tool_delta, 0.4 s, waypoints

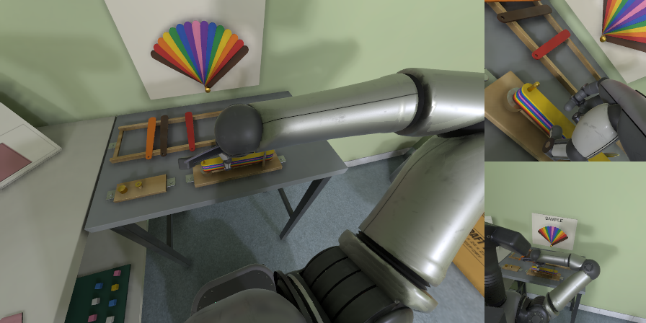R -43 338 270, -3 100 -1, -22 0 97, 15, tips 15 20 91, 14 59 92, 6 37 61, -8 33 54. Base. Camera 389, 0 79 61, 100 0 0

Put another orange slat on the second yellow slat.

R560537479500499447501t500500500i500500500m500500502r500500500
